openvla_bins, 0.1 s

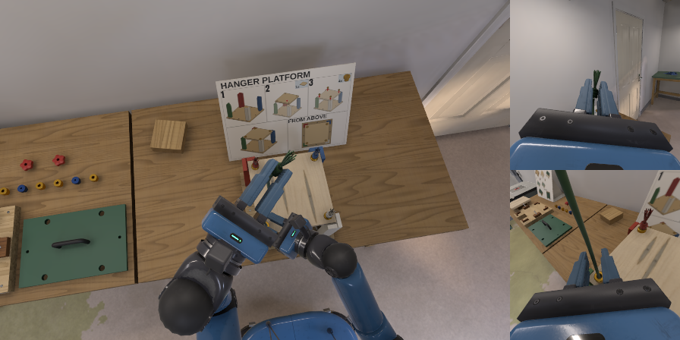R 19 130 861, -75 -31 58, 54 -79 28, 25. L 31 3 479, 56 -82 10, 81 57 12, 15. Base. Camera 1940, -1 -33 -94

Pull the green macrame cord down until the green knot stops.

128 123 114 128 128 128 68 128 128 128 128 128 128 30 128 128 128
